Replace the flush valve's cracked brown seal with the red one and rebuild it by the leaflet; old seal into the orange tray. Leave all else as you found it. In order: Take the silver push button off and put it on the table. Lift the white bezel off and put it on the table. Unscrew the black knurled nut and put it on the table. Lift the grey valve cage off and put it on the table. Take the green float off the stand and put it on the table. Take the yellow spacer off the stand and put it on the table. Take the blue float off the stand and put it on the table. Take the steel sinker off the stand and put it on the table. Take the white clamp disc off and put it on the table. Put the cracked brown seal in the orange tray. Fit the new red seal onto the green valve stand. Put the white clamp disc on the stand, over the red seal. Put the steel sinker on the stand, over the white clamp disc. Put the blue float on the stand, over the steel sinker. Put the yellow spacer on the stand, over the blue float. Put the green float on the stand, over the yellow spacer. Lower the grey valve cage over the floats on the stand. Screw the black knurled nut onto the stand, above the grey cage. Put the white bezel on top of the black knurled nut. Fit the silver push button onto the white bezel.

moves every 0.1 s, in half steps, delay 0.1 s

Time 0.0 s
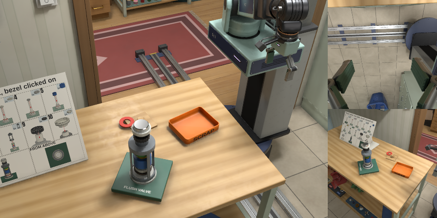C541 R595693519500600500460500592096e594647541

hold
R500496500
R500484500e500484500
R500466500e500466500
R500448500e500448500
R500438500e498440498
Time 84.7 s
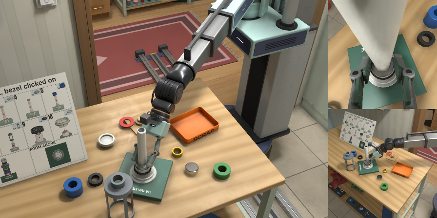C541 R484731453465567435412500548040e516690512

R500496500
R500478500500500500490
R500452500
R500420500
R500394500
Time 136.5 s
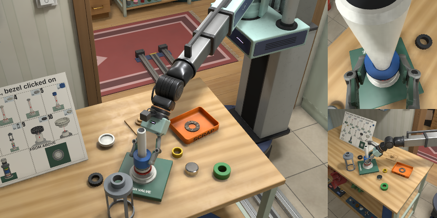C541 R484728453464567435412500548053e516687512

hold
R500500500500500500521
hold
hold
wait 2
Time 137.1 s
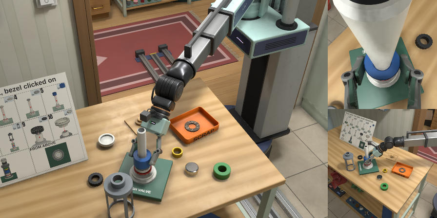C541 R484728453464567435412500548059e516688512

hold
R503500504
R509500517
R519500535
R533500559
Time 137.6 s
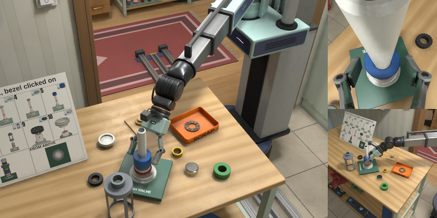C541 R484728454464567435412500548074e517688513

R547502577
R563508586500498500500
R575516586500496500485
R583522582500494500500
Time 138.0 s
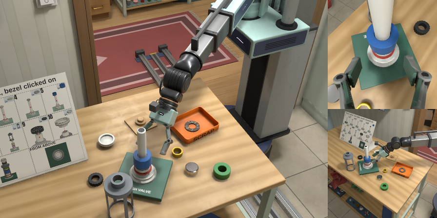C541 R490728464464567435412500548074e524688525

R586524577500494500500
R584526570500492500500
R579524562
R565520551500494498500
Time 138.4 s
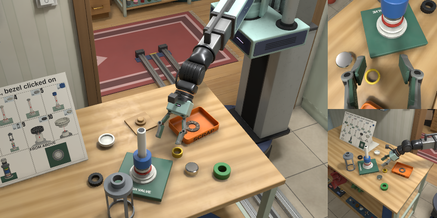C541 R506732479467567433410500544059e536691540

R548514538
R528508521
R512504510502498500500
hold
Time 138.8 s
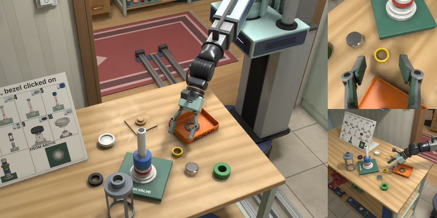C541 R516735487469566432409500542059e544693548

hold
R500500500
hold
R499506494
R493518483
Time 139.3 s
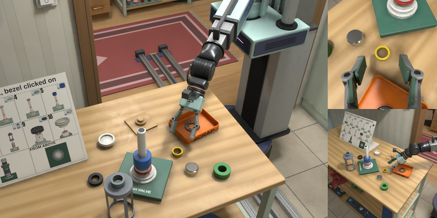C541 R516735487469567432409500541059e544693548

R487532472
R483544463
R483548465
R486544470
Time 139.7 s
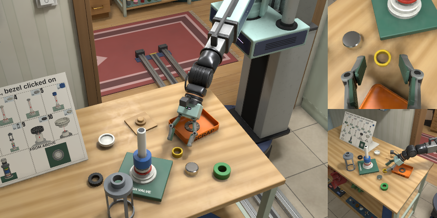C541 R514741482469567432409500541059e542697544

R492534481
R497520493
hold
R500502500
